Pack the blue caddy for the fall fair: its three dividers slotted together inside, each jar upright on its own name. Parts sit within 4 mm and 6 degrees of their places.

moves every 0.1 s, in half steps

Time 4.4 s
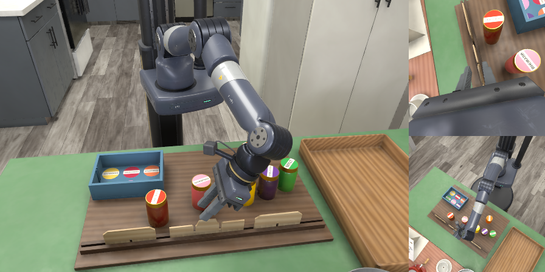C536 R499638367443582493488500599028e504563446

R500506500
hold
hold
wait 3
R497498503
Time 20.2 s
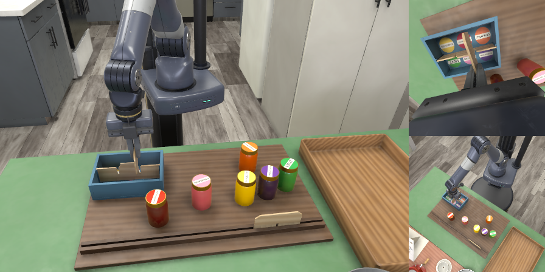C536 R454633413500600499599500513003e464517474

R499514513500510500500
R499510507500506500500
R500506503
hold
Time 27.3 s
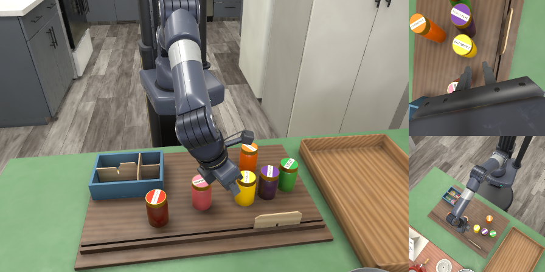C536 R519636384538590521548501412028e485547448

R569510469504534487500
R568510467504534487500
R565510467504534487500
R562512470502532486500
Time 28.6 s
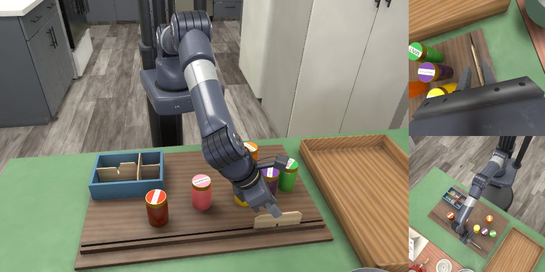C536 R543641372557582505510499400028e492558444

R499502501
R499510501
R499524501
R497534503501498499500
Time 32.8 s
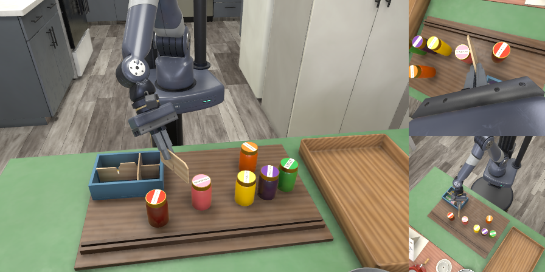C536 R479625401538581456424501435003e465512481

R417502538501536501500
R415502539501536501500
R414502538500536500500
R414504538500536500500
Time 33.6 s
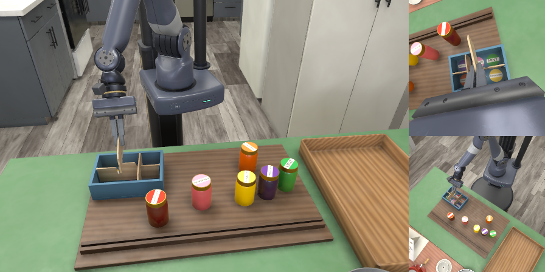C536 R441629418509582443401501486003e455509491

R474526514501512501500
R489522506
R496514502
R500506500
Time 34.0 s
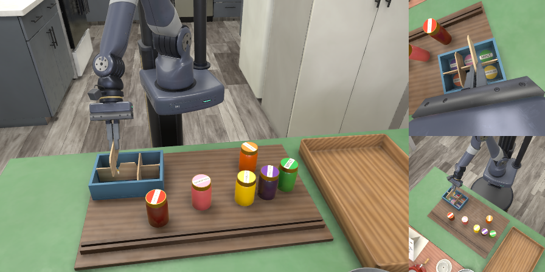C536 R437634420506582443400500491003e452511488

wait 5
R500500500
hold
hold
hold
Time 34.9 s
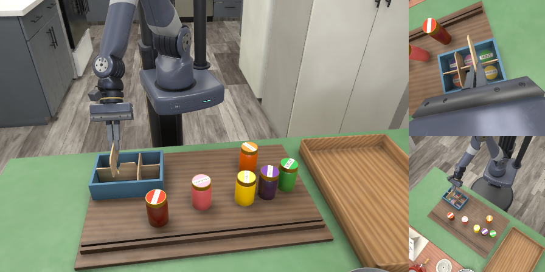C536 R437634420506582443400500491003e452511488

R501502501499502499500
R500506500
R500512500
R500516500
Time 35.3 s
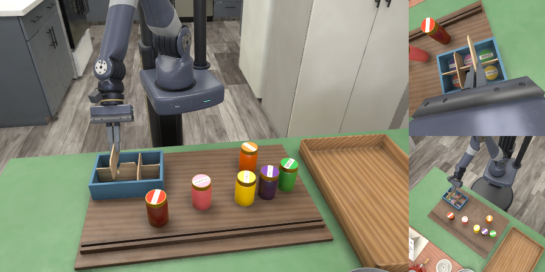C536 R438636420506582443400501492003e452512486

R503514500
R501510499
R500504500
hold
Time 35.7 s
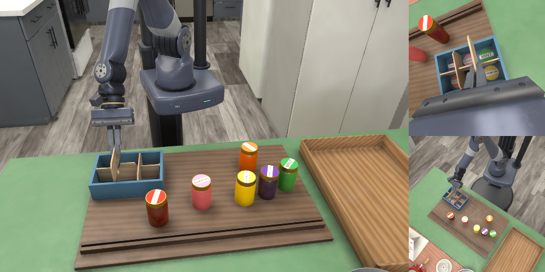C536 R438638420506582443400501492003e451513484

hold
hold
R501502501500502503500
R501506501
R501510501
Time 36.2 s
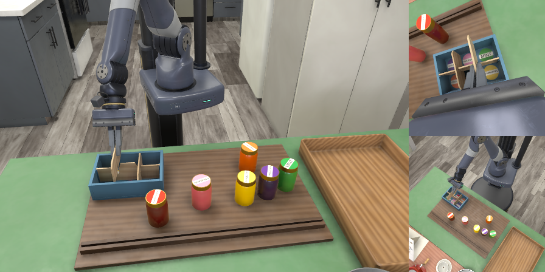C536 R438638420504582443400500492003e451513484

R499510501
R499508501
R500508500
R500510500
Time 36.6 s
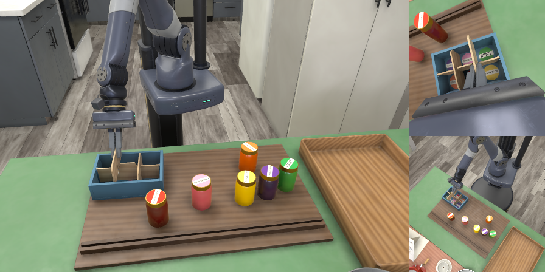C536 R438641420504582443400500492003e450515482

R500510500
hold
hold
hold
R500506500
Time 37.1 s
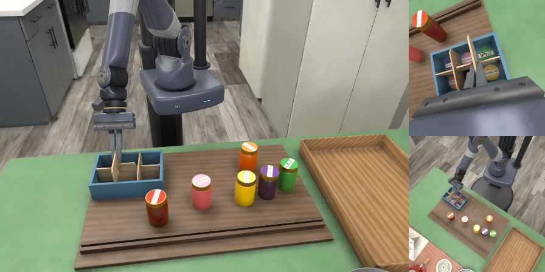C536 R438641420504582443400500492003e450515481

R500512500
R500520500
R499530501
R499536501501498501500
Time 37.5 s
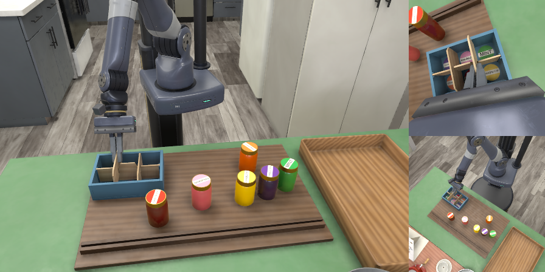C536 R438644420504582443400500492003e448518478

R500534500
R500524500
R500514500
R500506500
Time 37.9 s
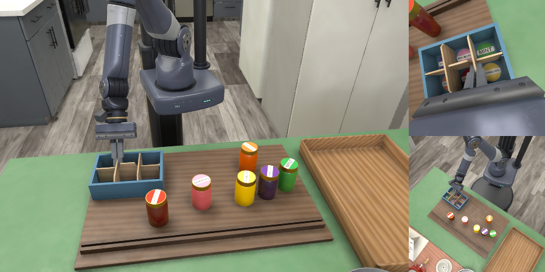C536 R438650420504582443400499492003e446521475

R500500500
hold
hold
R500500500501500499525
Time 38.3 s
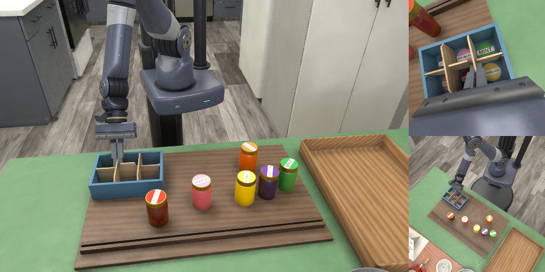C536 R438650420504582443400499491003e446521475

hold
R500500500500500500500
R501498501
R501498501
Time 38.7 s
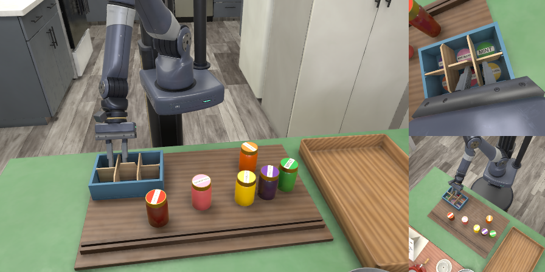C536 R438650420505582443400500492028e446521475

hold
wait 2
R500492500500500500540
R500482500500500500540
R501460501500500500540
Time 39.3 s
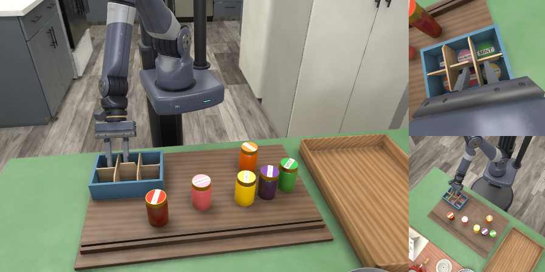C536 R438648420505582443400500491039e447520476

R504442501500498500500
R527440497500492500500
R556448492500482500500
R584468488500474500500
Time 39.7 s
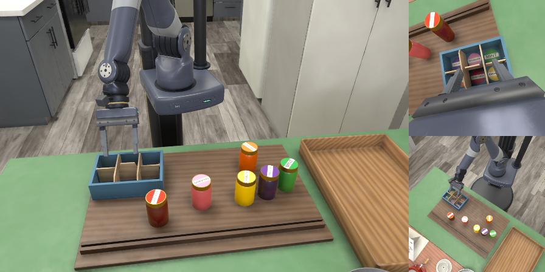C536 R442637419507582443401500487070e454512485

R600486486500468500500
R607496484500466500500
R610498484499464499500
R611500485500464497500
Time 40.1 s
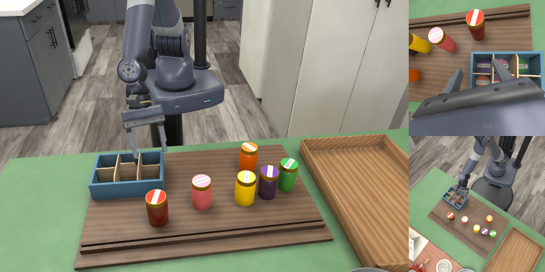C536 R467634415522582447408499460070e463511483

R608498485500464497500
R607498487500464500500
R607500487500464500500
R608500485499464499500
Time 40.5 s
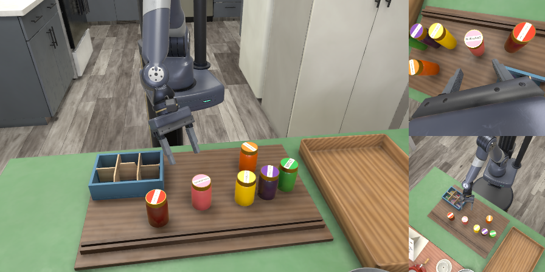C536 R490634411536582456422500437070e471513479

R608498485500464497500
R607498487501466499500
R604498487499466499500
R604498487499464499500
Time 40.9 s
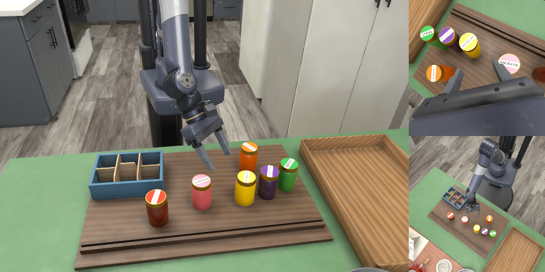C536 R514634407546582467441500419070e480517474

R604498487499464499500
R603498488501466499500
R594498489501468499500
R576500491499474499500
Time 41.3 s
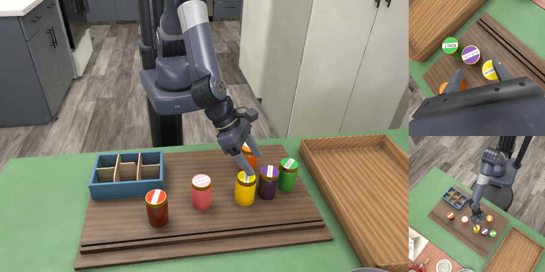C536 R536634404554582480465501406070e490523469

R556498495499482499500
R535498497499488499500
R520498499500492500500
R510498498
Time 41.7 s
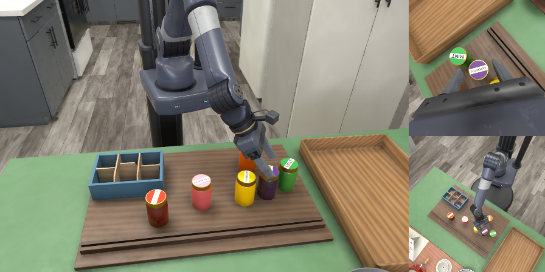C536 R546634403556582486475500403070e494526467

R506498500500498497500
hold
R499498501500500500500
hold
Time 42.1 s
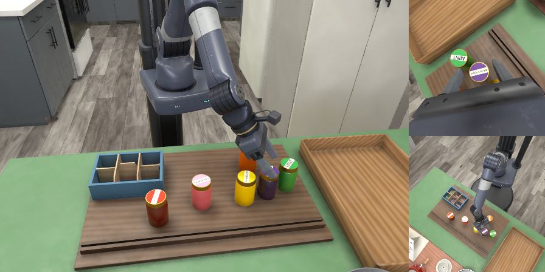C536 R547634403556581486476501403070e494526466

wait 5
R497498503
hold
hold
hold
R499506501
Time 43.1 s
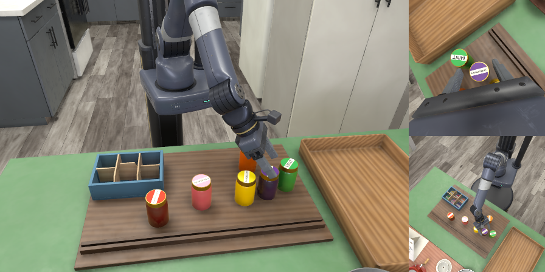C536 R546634403556582486476500403070e494526466

R497516500
R497530500
R497540503
R497534503
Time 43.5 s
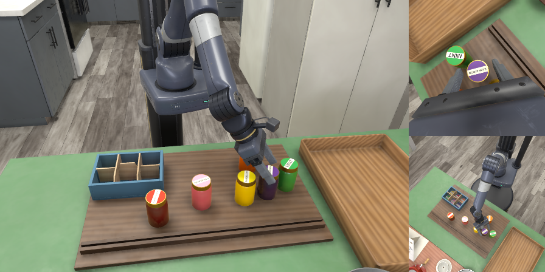C536 R546639403556582486476501403070e495529463

R499518501
R499506501
hold
hold
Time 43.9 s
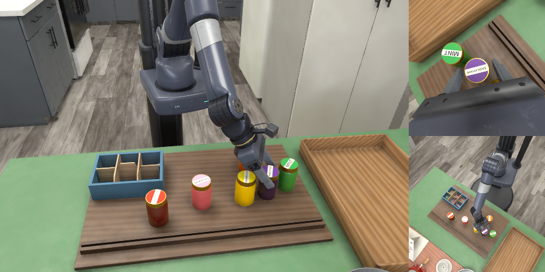C536 R546643403556582486476501403070e496531462

R499498501500498500474
hold
hold
hold
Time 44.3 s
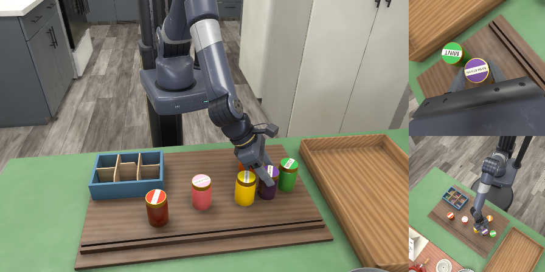C536 R546643403556582487477501403053e496531462

hold
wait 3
R499492501
R499482501
R499456501
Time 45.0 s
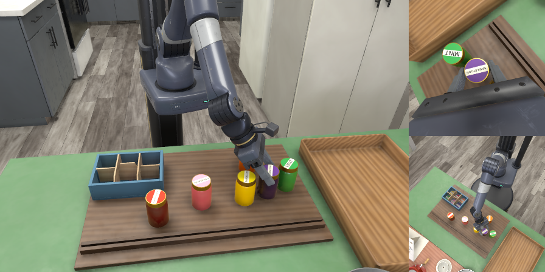C536 R546642403556582487477501403053e495530463

R497430500
R494408500
R489402500500502500500
R465414503500506500500
